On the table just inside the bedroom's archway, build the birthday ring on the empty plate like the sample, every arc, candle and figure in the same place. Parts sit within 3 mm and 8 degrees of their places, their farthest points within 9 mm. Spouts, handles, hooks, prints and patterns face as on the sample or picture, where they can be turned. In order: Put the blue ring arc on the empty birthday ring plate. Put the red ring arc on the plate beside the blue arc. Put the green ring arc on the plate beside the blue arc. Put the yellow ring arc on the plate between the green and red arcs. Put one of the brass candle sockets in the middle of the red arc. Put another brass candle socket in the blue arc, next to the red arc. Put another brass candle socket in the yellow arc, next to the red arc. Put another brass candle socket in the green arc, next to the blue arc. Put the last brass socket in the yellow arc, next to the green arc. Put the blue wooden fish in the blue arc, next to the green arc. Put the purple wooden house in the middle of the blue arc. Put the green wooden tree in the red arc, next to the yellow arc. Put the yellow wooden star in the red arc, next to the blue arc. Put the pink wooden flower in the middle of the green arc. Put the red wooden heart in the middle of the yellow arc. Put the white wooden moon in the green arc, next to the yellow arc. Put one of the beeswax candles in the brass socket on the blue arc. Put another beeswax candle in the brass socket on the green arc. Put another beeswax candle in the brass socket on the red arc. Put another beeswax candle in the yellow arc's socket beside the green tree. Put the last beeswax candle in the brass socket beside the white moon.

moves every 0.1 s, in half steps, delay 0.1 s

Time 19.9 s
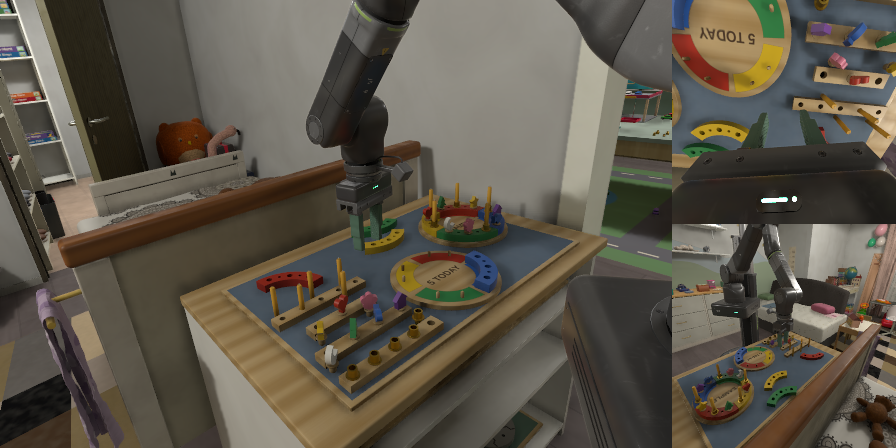C523 R504584425501600500441500419045e523449376

R429492506501464503500
R427492506501464503500
R427492506500464500500
R429492506500464500500
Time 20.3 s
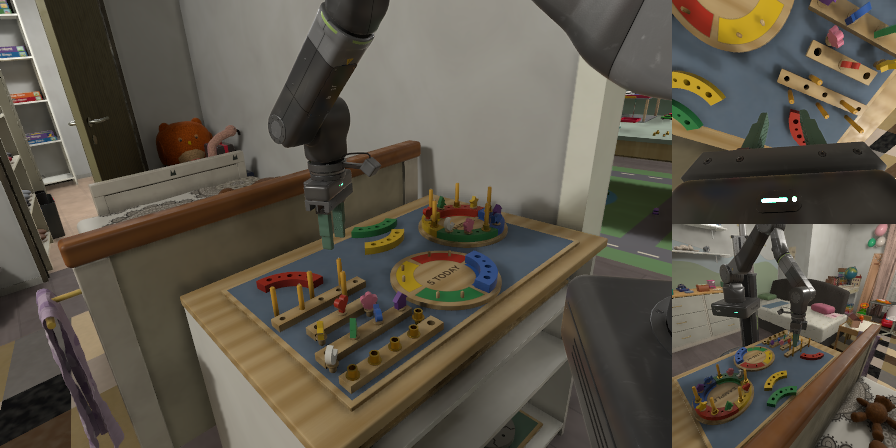C523 R490583427500600500463500407045e518452375

R429498506500466500500
R429504506500468500500
R440520504499470502500
R460538504501476503500
